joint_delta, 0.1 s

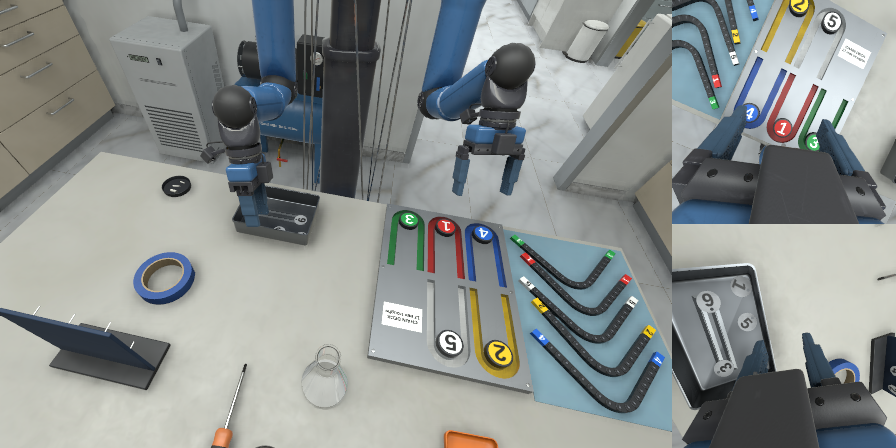R joints 12 -8 126 10 -96 -87, 444 -251 94, 38 10 -92, 91 -23 35, 47. L joints 0 0 136 0 -110 0, 462 216 189, 44 0 -90, 0 -100 0, 94. Torso joints 735. Base. Camera 911 -146 624, -63 9 -77, 7 100 6

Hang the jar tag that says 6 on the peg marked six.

R390502505445407610500 L501500500501500500500
